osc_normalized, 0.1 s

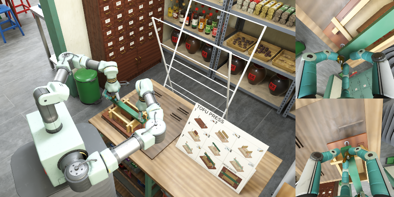R 502 78 146, 0 0 -100, -86 51 0, 30, tips 0 -22 147, 20 8 146, -20 14 148. L 422 323 132, 0 0 -100, 8 -100 0, 29, tips 0 22 133, 20 -14 133, -20 -9 132. Base. Camera 17 -775 1243, 37 62 -69, 86 -51 1

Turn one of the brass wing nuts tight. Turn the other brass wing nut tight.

[-0.004, -0.006, -0.002, 0.002, -0.002, -0.184, 0.60, 0.000, 0.000, 0.000, 0.000, 0.000, 0.000, 0.007, -0.004, -0.005, -0.014, 0.001, -0.002, 0.001, 0.002, -0.181, 0.60, 0.000, 0.000, 0.000, 0.000, 0.000, 0.000, 0.003, -0.007, 0.001, 0.000, 0.000, 0.000]
